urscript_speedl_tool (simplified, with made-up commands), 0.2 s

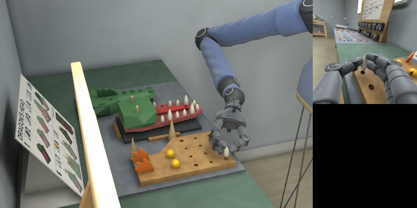R 206 734 1007, -25 17 -95, -97 -12 23, 7, tips 0 -16 176, 15 11 177, -15 16 178. Base. Camera 809, -2 49 87, 100 3 0

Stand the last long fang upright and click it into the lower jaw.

speedl(in_tool([-0.011, 0.001, 0.001, 0.00, 0.00, 0.00]), a=5)
rq_move(255)
set_thumb([0.000, 0.000, 0.000])
set_index([0.000, 0.000, 0.000])
set_middle([0.000, 0.000, 0.000])
set_base([0.000, 0.000, 0.00])
